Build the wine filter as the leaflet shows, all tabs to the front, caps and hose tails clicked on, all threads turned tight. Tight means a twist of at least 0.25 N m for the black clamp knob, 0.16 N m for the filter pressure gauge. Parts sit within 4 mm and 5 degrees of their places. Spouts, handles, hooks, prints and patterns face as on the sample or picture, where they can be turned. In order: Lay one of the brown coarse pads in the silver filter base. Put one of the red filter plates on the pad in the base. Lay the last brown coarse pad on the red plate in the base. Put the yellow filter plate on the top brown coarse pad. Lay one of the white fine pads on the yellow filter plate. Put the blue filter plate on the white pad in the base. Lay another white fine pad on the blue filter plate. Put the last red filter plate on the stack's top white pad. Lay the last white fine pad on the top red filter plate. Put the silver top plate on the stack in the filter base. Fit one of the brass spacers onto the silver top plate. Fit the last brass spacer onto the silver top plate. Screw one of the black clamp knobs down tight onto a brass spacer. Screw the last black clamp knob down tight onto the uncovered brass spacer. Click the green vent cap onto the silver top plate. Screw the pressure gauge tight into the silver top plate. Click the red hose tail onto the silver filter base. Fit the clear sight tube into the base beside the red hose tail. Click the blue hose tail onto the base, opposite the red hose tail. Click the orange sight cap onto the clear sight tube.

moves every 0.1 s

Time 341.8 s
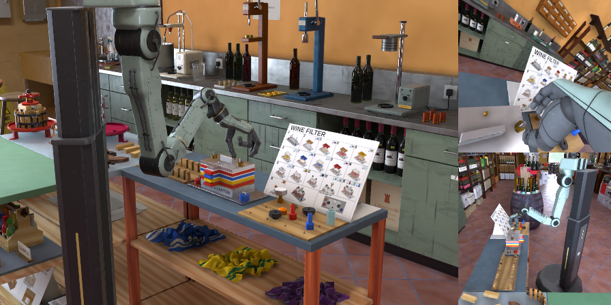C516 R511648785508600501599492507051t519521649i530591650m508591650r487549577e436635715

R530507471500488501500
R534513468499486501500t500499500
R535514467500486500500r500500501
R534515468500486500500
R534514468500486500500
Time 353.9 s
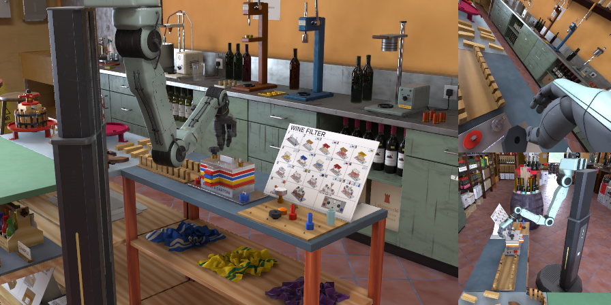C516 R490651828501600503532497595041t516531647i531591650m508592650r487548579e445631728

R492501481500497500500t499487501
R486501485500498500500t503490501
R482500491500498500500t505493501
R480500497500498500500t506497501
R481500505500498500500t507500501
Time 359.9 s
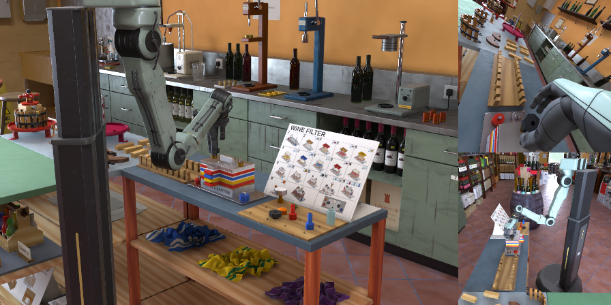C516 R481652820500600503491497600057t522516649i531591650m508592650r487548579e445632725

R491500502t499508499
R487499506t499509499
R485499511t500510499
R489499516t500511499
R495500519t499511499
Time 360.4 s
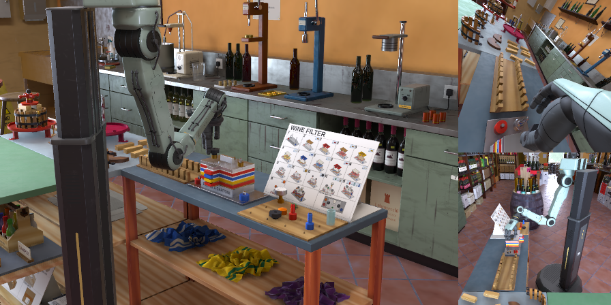C516 R475652824500600503491497600054t523519649i531591650m508592650r487548579e443632726

R502500519t497510499
R508500517501499500500t495507499
R514500514t493504499
R518500509t492500500
R520501502t491497500
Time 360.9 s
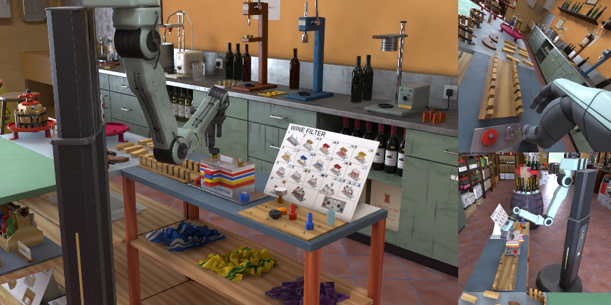C516 R479652832500600503490497599041t524531647i531591650m508592650r487548579e447629733

R520502496t491493501
R517501490t495490501
R513501485t496487501
R507502481t499487501
R501502480t502487501
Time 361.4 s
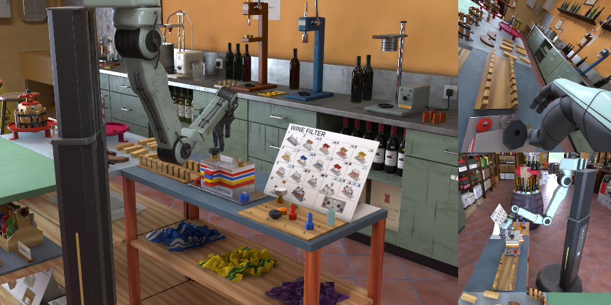C516 R487652828500600504490496599048t512525648i531591650m508592650r487548579e449629731

R494501481t505490501
R489500485t506495501
R487501490t507498501
R489500495t505501501
R494500498t505504500
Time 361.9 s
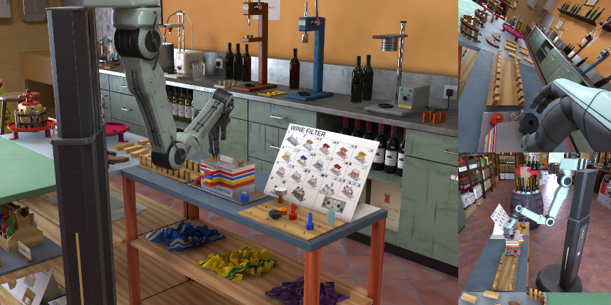C516 R482652821500600504490496599059t518513649i531591650m508592650r487548579e445632725

R498500500t503506500
Rt502506500
Rt501506500
R501500499t500502500i500498500m500498500
R501500495t499501499i500495500m500494499
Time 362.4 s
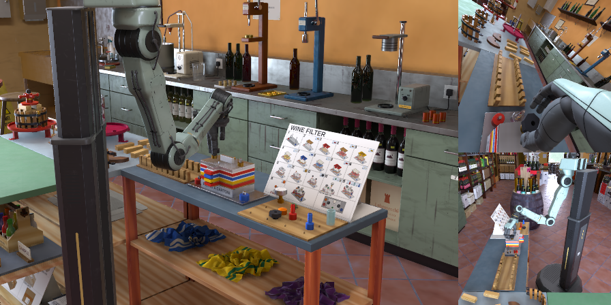C516 R481652820500600504490496599056t521516649i531591650m508592650r487548579e445632725

R501500490
R501500492500501500500i500495500m500495500
Ri500495500m500496500
R500500500500502500500i500495500m500499500
Rt500505500i499499499m500499499
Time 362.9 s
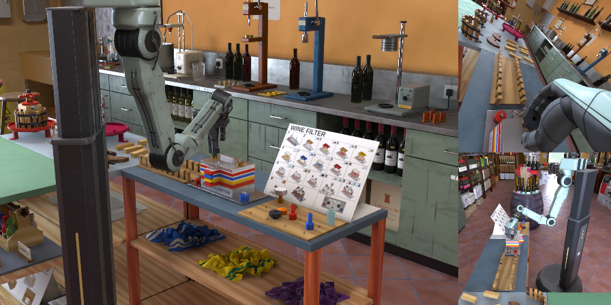C516 R481652818500600504492496600048t520517648i531584650m508585650r487548579e443633722

R501500499500503500500t500514499i499495499m500495498r500500498
R501500499500506500500t501524496i498491498m500490497r500500496
R500499499500514500500t502528494i498487497m500487496
R501499499500523500500i498487497m499487496r500500496
R501500499500530500500t503525493i498483496m499483495r500500497
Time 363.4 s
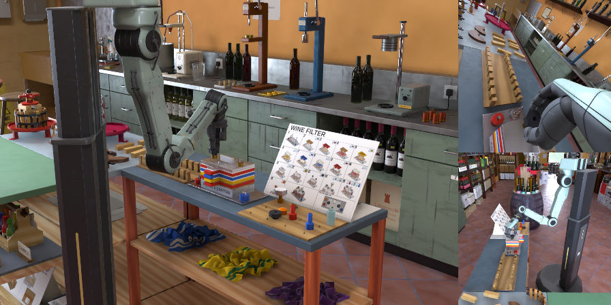C516 R481652818500600504513496599036t519529648i531582650m508584649r487548575e440634720

R501500499500534500500r500500497
R501500499500536500500r500501497
R501500498499536499500r500501497
R501500498499536499500
R501500498500538500500t505526493r500501497
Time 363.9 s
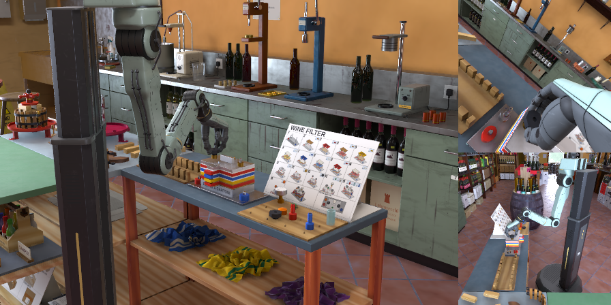C516 R481652818502600503570496571035t517528648i531580650m508583650r487549570e435634719

R501500497500538500500
R501500497499535500500
R501500497499532500500t509526493i497486496r500502499
R500500496499523500500
R500500495499511500500t512527493m499482494
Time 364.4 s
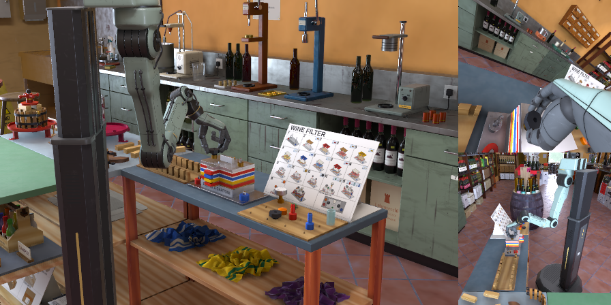C516 R481652819504600502597496522035t514528648i532579650m509584650r487552567e434632730

hold
Rt514527493
Rt514526493i497487496m498482494
Rt507512498i498494499m499491498
R500499496t499500500i499500500m500499500
Rt499499500i499500500m501500500
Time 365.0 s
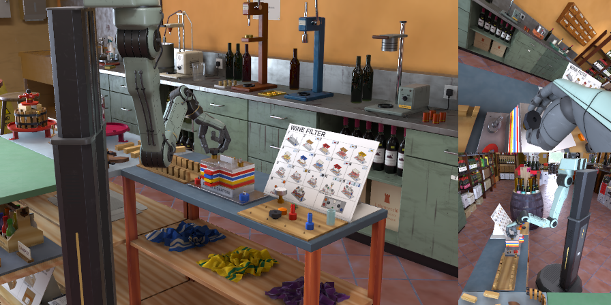C516 R481652818504600502598496521038t514527648i533582650m509585651r487552567e434632730

Ri499500500m500500499
Rt500500499i500499499m500501499
Rt500499500i500500499m500502500
R499496500t500495500i500504499m500505500r500499501
R499490500t503492501i499510499m500507500r500498506
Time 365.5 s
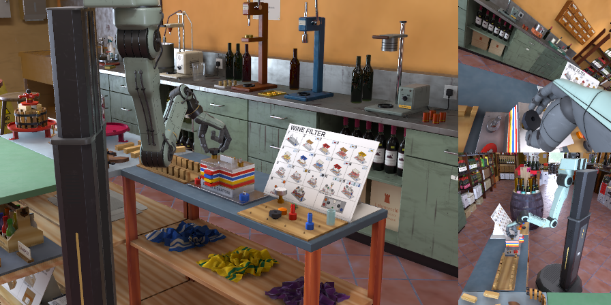C516 R481651818504600501598496519045t514523648i533586650m509589650r487551568e434632731

R502485495500502500500t504494501i498512500r500497508
R507481487499504500500t504497501i498506500m499503500r500497508
R516484475499508500500r500499506
R524492462500513500500t502500500r500500504
R529499453500515500500i500499500
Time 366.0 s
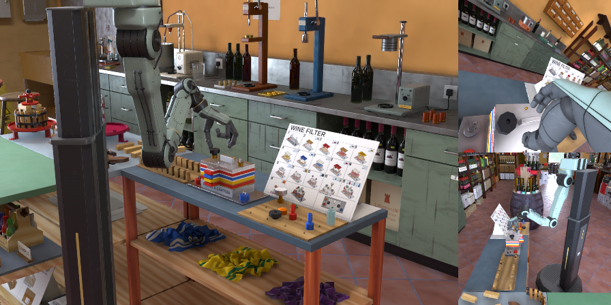C516 R489644804503600501600497504056t519519649i531594650m508593650r487549579e435632729

R531503450499516500500
R532506449499517500500
R532508449499518500500
R532510450499518500500
R531511450499517500500
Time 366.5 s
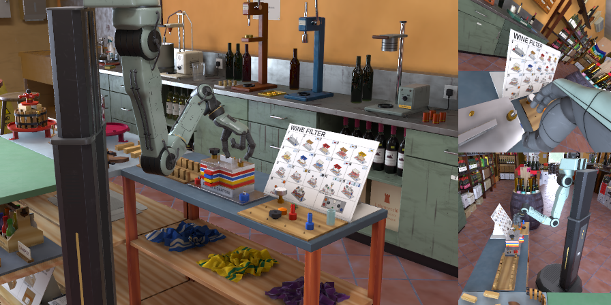C516 R506648776502600499596498472055t519519649i531593650m508593650r487549579e437634718

R531513450499517499500
R531516450499517499500
R530518451499517500500
R530519452499517500500
R530521453499516499500
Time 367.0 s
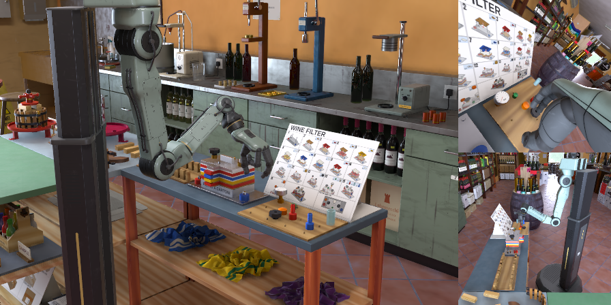C516 R520656751501600499584498446055t519519649i531593650m508593650r487549579e437635710

R529523453499515499500
R526524456499514499500
R524523461499512498500
R520524468499510498500
R516525475499508499500
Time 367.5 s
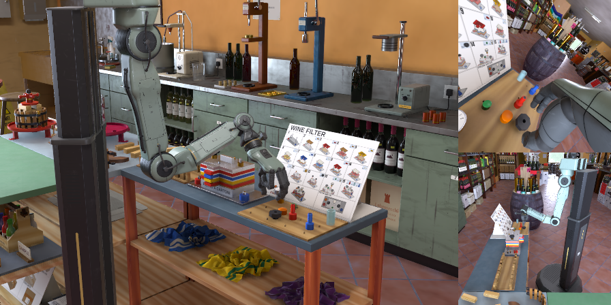C516 R534668729501600498568497427055t519519649i531593650m508593650r487549579e438636707

R510523484500505499500
R504519494
R500512499
R500505501
hold
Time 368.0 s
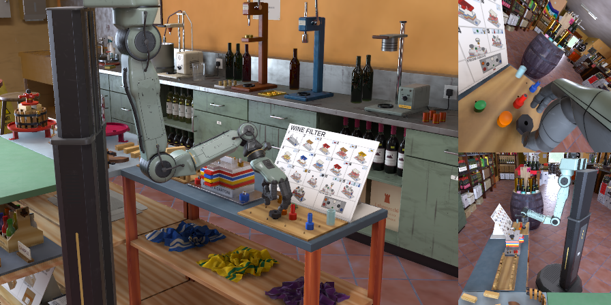C516 R536677725502600498565497424055t519519649i531593650m508593650r487549579e438636706

hold
hold
hold
R500504500
R501510500
R501515500
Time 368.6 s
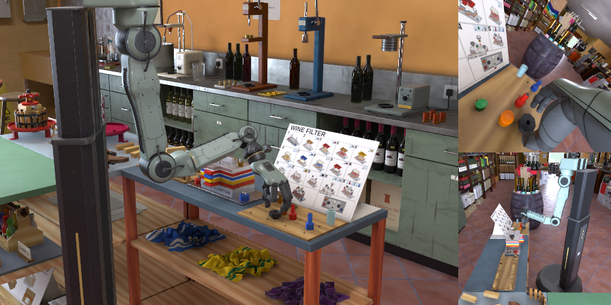C516 R537679725502600498565497424055t519519649i531593650m508593650r487549579e438636706

R500517501
R500513501
R500508500
hold
hold
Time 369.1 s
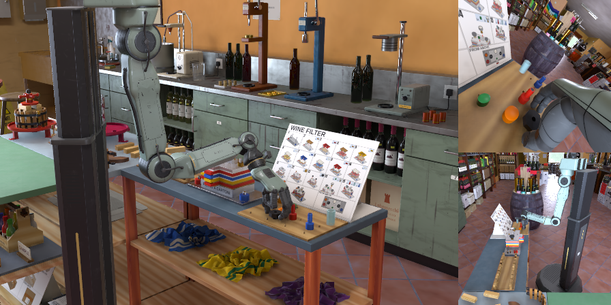C516 R537685725502600498565497424055t519519649i531593650m508593650r487549579e437636706

R500500500
hold
Rt500502500i500499500m500498500
Rt500505500i500495500m500495500
Rm500495500
Rt500504500i500496500m500495500
Rt500504500i500496500m500495500
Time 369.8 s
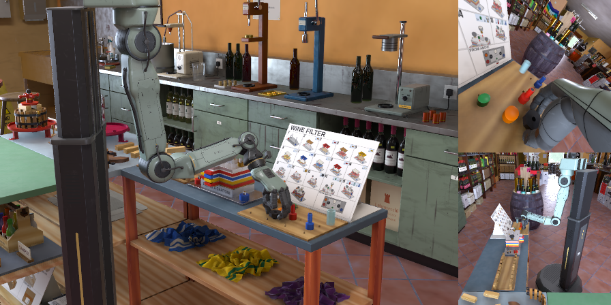C516 R537685725502600498565497424046t519523649i531589650m508588650r487549579e437636706

Rt500504500i500496500m500495500
Rt500504500i500496500m500495500
Rt500499500i500496500m500499500
Ri500496501
Rt500504499i500501500m500497499
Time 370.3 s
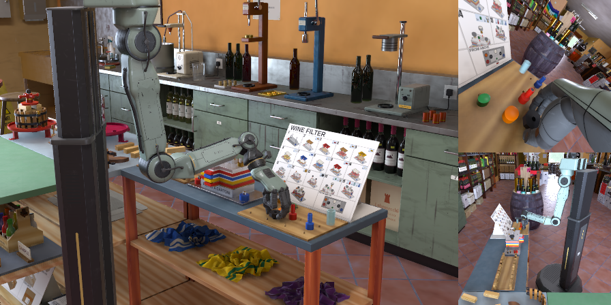C516 R537685725502600498565497424040t519524649i531583650m508584650r487549579e437636706

Rt501512498i500498499m500494498r500500498
Rt501515498i499496499m500493498r500500496
R500499500t501513498i499495499
R500493500t501513498i499494499m500492498r500500497
R500487501499499500500r500500497
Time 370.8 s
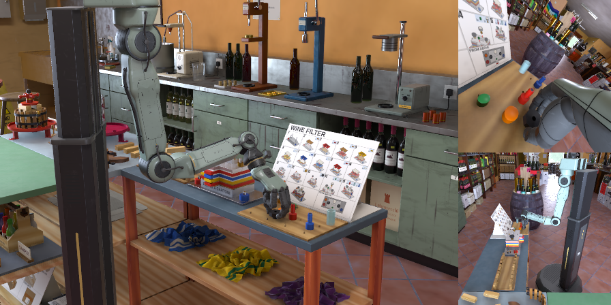C516 R537684725502600498565497424037t520527649i530584650m508583650r487549576e437636706

R498482504499494500500r500500497
R495480508499488500500t500514497m500492497r500501497
R492482512500482501500r500501497
R491486516500478501500t500515497r500501497
R491487520500474501500t501516496i499494498m500491497r500501497
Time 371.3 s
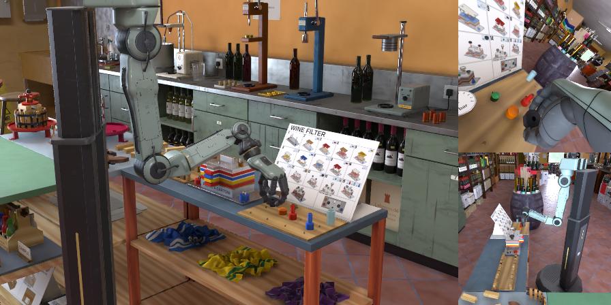C516 R534674730502600497583497444037t520527649i530583650m508583650r487550570e432636703

R489487522501473501500t501518496i499493498m499490497
R489487522502473501500r500501498
R489488522502472501500
R490488523502472501500m500490497r500501499
R490489523502472501500
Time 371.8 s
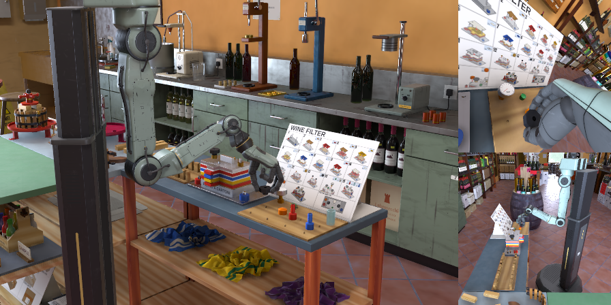C516 R528667743501600499600499493036t520528649i530583649m508583650r487551567e426636700

R490488523502472501500
R489487522501472501500
R490487522501472501500
R490487522501472501500
R490485522501472501500
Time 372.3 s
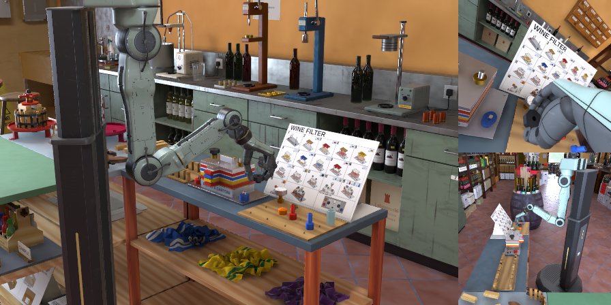C516 R522660756500600501589500546036t520528649i530583649m508583650r487552567e428636700

R489485521501473501500
R490484520500473501500
R490484520500472501500
R490484521500472501500
R489484521500472502500
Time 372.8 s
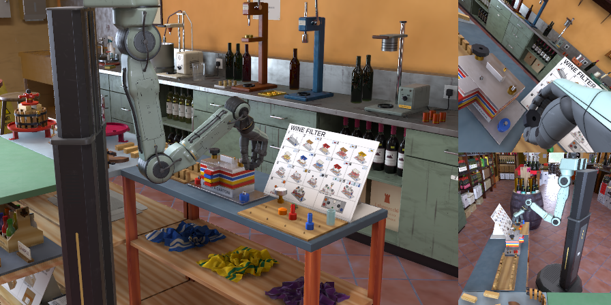C516 R517651767500600500554500584036t520528649i530583649m508583650r487552567e438636705

R489484521500472502500
R490485521501472502500
R490487521501473501500
R491489520501475501500
R491491520502477501500
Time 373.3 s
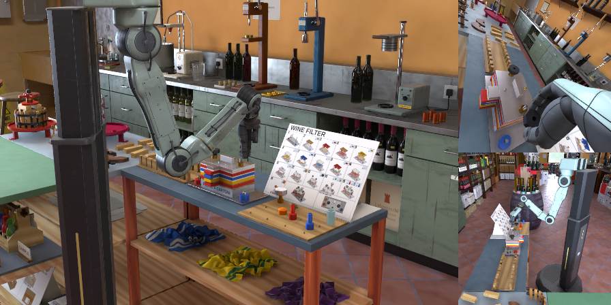C516 R511644779499600500505500600036t520528649i530583649m508583650r487552567e452633713

R492493519502479501500
R493497519502481500500t500517496
R494501518502483500500
R495507511502489500500
R498511504
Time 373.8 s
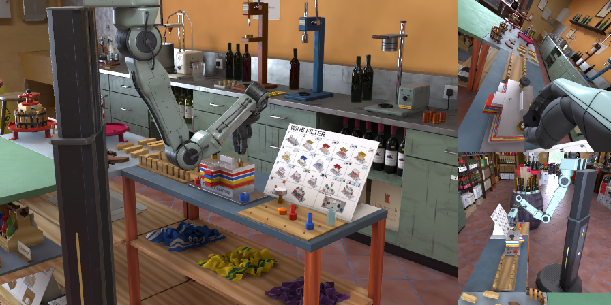C516 R507644788499600503472497596036t519528649i530583649m508583650r487552567e458630719

hold
R500502499
hold
hold
hold
hold
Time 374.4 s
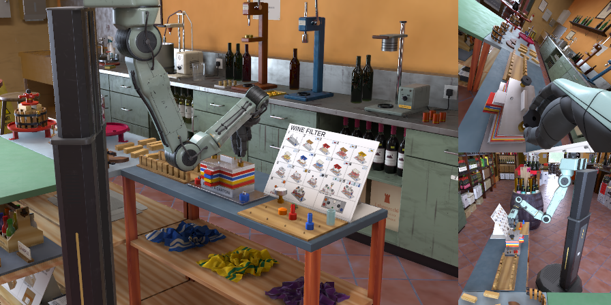C516 R507646789499600504472496596036t519528649i530583649m508583650r487552567e457630719

R501502500499500499500
R501505500499500498500
R501506501500500498500
R500505500
R500504500
